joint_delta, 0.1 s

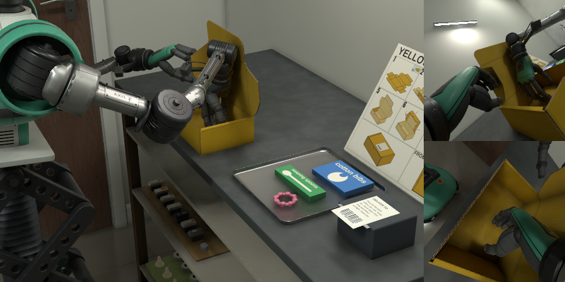R joints 65 16 -58 74 64 -89 -44, 527 -43 850, 0 -38 -92, 1 92 -38, 55, tips 15 11 125, 21 81 126, 4 83 126, -12 82 122, -28 85 109. L joints 8 24 -2 106 103 -39 -72, 537 127 946, 58 -62 -53, -36 39 -85, 25, tips 15 -26 125, 21 -66 125, 4 -67 125, -12 -68 122, -27 -70 109. Torso joints 250. Base. Camera -211 -1598 1679, 38 81 -45, 90 -44 -3

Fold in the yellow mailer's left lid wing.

R497494488486489505499514t500501499i500524498m500504501r500500500l500499500 L475492428566309673649501t500500500i501498500m500500499r500500500l500500500 T499 B500500500
